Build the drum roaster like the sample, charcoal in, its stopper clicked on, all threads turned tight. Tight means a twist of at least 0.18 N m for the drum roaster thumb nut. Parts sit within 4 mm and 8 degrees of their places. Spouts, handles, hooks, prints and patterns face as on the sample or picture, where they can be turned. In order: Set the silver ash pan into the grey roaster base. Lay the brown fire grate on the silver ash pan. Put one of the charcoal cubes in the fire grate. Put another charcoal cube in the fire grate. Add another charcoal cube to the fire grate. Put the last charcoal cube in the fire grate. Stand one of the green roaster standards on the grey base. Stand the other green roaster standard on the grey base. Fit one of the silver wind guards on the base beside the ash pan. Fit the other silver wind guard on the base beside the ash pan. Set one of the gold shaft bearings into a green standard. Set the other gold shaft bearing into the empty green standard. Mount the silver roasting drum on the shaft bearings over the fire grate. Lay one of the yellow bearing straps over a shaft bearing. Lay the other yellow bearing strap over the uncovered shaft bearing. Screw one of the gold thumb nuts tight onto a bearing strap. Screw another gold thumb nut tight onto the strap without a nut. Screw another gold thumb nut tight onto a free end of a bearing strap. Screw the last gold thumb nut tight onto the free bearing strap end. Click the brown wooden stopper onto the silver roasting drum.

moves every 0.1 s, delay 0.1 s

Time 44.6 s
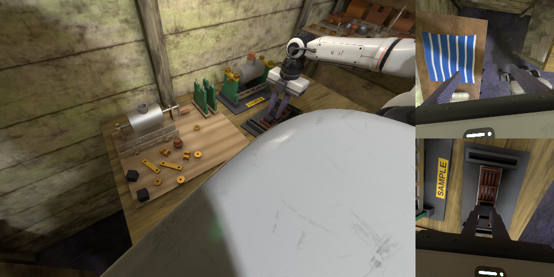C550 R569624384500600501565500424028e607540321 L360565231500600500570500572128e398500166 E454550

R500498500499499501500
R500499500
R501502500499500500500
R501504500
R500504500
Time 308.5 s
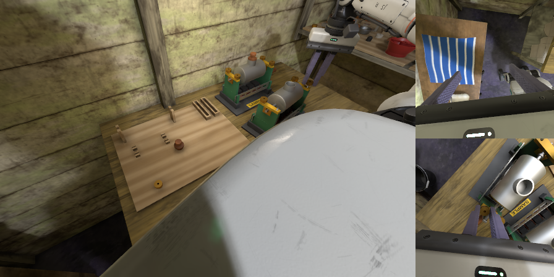C550 R597596397500600500406500533025e605533322 L360565231500600500570500572128e398500166 E454550

hold
hold
hold
hold
R499501500500522500506
R499501500500544500500
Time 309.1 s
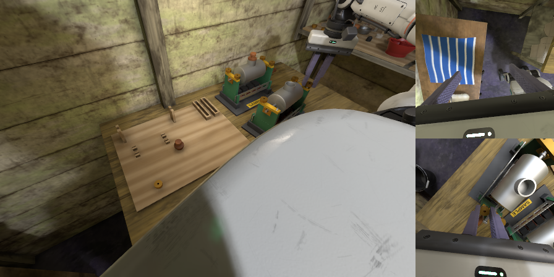C550 R597598397500600500407500537025e606533322 L360565231500600500570500572128e398500166 E454550

R499501500500551500500
R499501501500552500500
R499501501500552500500e500504501
R499501501500552500500
R499500501500552500500
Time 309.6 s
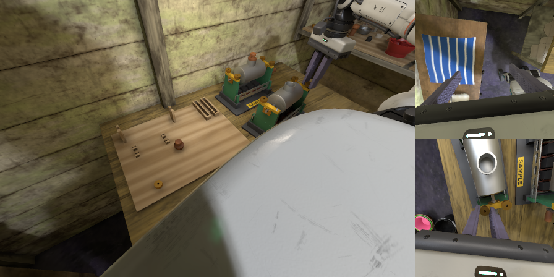C550 R597598397500600500478500598025e606533322 L360565231500600500570500572128e398500166 E454550

R499500501500552500500
R499500501500552500500
R499500501500552500500
R499500501501552500500
R499500501501552500500
